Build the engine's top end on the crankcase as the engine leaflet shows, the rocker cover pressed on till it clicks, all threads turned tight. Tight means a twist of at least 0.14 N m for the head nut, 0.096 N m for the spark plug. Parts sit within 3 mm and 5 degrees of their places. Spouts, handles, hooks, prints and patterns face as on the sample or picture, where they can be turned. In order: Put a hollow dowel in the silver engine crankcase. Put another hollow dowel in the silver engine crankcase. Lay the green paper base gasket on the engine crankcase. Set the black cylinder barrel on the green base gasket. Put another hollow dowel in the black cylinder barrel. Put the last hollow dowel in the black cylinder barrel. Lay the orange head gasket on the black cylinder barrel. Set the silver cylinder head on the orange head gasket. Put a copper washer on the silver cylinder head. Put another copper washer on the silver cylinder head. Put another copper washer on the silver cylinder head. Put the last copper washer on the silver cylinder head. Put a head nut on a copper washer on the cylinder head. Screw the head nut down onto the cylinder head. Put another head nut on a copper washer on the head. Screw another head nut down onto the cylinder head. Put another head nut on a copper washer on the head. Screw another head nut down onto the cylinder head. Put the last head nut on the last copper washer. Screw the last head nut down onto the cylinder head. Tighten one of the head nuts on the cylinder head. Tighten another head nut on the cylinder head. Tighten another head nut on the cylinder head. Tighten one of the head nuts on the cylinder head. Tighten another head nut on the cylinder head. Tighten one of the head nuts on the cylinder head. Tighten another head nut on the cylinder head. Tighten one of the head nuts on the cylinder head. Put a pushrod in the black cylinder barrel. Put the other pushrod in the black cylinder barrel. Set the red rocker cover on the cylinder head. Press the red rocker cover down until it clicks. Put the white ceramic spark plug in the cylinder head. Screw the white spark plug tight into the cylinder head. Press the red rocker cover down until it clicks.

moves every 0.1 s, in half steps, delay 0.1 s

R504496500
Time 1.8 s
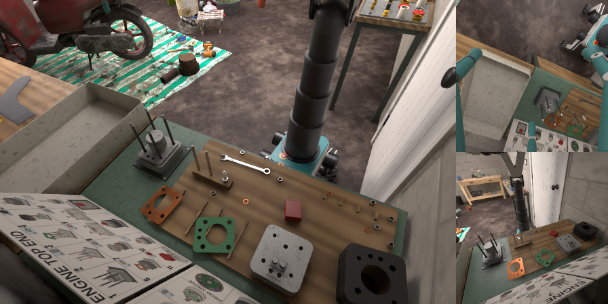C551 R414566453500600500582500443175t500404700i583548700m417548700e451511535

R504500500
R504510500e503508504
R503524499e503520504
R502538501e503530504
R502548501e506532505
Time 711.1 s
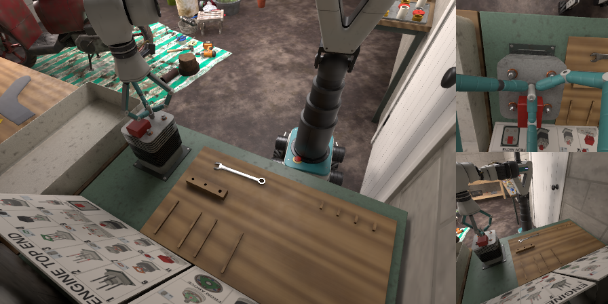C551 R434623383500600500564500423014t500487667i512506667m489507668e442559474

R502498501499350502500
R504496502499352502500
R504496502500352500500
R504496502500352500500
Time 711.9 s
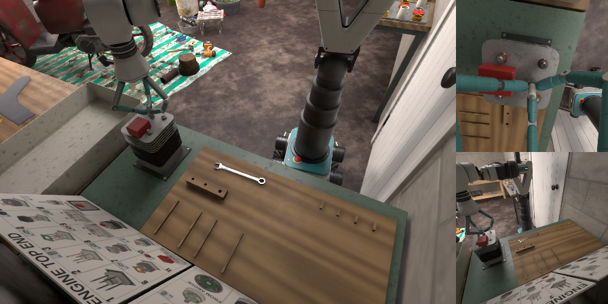C551 R434623382500600500571500571014t500487667i512506667m489507668e442559474

R504498502500396500500
hold
hold
hold
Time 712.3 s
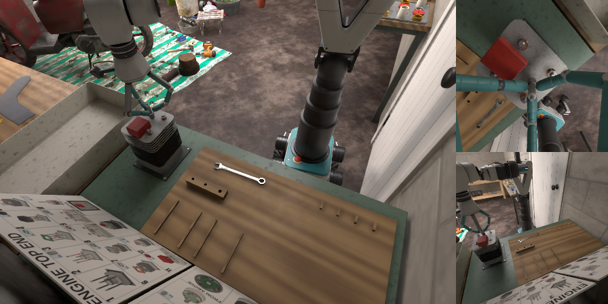C551 R434623382500600500524500597014t500487667i512506667m489507668e442559474

hold
hold
Rt500505501i496498501m504497500
R502496501500510500500
R502496501500550500500t500505500i496498500m504497500
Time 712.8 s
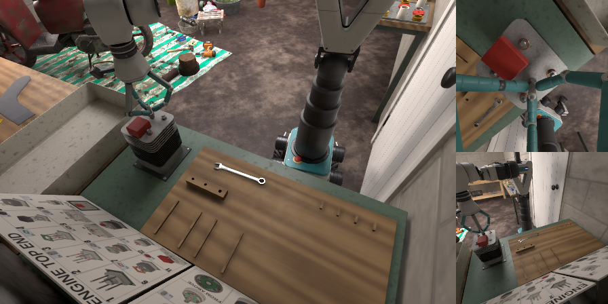C551 R434623382500600500523500597009t500489668i510506668m491505668e442559474

R504498502500594500500t500502498i497499498m502499498
R504498502500626500500t500506495i492496495m507496495
R504498502500640500500t500510493i488493492m511493492e499496502
R504496502500646500500t500512492i487493491m512492491
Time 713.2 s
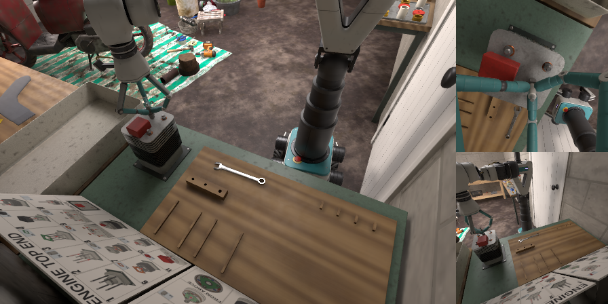C551 R434623382500600500567500575006t500491667i509505667m492505667e442560474

R504496502500648500500t500511493m512493492
R504496502500648500500
R504494502500648500500i487493492
R504494502500648500500
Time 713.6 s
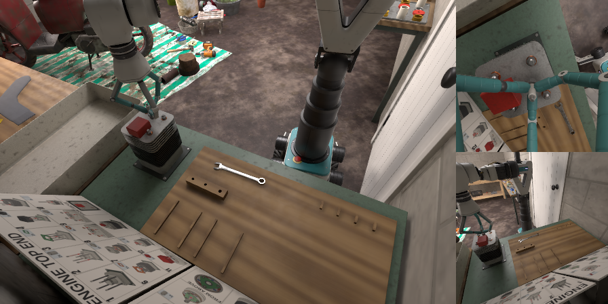C551 R434623382500600500600500502006t500491667i509505667m493505667e442559474

R504494502500650500500
R505494503500650500500
R505494503500648500500
R505494503500648500500e498494504
